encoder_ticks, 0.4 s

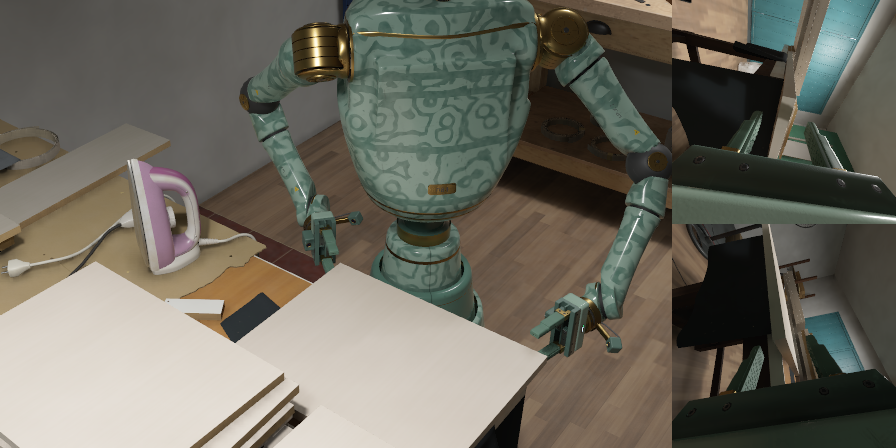R joints -49 24 -20 101 -131 -62 -99, 187 -235 13, 100 10 0, 0 2 100, 60. L joints 46 36 -95 66 -123 -55 -65, 496 111 11, 54 -84 0, -1 -1 100, 60. Torso joints 355. Camera 1723 -404 1146, -83 10 -56, 12 99 -1
1496,2316,1817,3194,553,1340,925,60,2576,2460,962,2799,652,1426,1313,60,355

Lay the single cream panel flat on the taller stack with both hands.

1568,2307,1822,3216,561,1447,862,60,2600,2369,964,2721,650,1456,1320,60,355
